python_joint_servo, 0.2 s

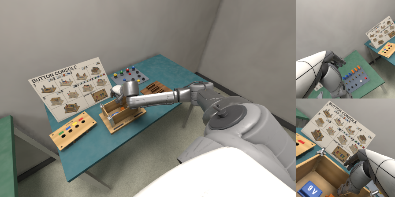R joints 34 50 -57 104 14 -52 65, 678 -229 902, 18 6 -98, 97 13 18, 66, tips 12 12 137, 24 98 138, 6 91 138, -12 50 111. L joints -13 88 69 123 102 -105 30, 367 530 1380, 0 0 -100, -100 0 0, 104, tips 9 10 133, 25 -112 135, 7 -113 135, -11 -113 131. Torso joints 815. Base. Head -38 47. Camera 116 -48 1513, 53 -42 -73, -62 -79 0
right.servo_j([0.591, 0.879, -0.988, 1.820, 0.249, -0.909, 1.137])
right.gripper.move(0.066)
right.move_thumb(0.012, 0.012, 0.137)
right.move_index(0.024, 0.098, 0.138)
right.move_middle(0.006, 0.091, 0.138)
right.move_ring(-0.012, 0.050, 0.111)
left.servo_j([-0.234, 1.532, 1.197, 2.148, 1.776, -1.831, 0.528])
left.gripper.move(0.104)
left.move_thumb(0.009, 0.010, 0.133)
left.move_index(0.025, -0.112, 0.135)
left.move_middle(0.007, -0.113, 0.135)
left.move_ring(-0.011, -0.113, 0.131)
torso.move(0.815)
base.move(0.000, 0.000, 0.000)
head.move(-0.664, 0.821)

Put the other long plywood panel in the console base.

right.servo_j([0.593, 0.876, -0.990, 1.808, 0.254, -0.902, 1.133])
right.gripper.move(0.101)
right.move_thumb(0.009, -0.009, 0.134)
right.move_index(0.024, 0.112, 0.135)
right.move_middle(0.007, 0.108, 0.136)
right.move_ring(-0.014, 0.114, 0.131)
left.servo_j([-0.235, 1.536, 1.191, 2.145, 1.774, -1.825, 0.528])
head.move(-0.662, 0.821)
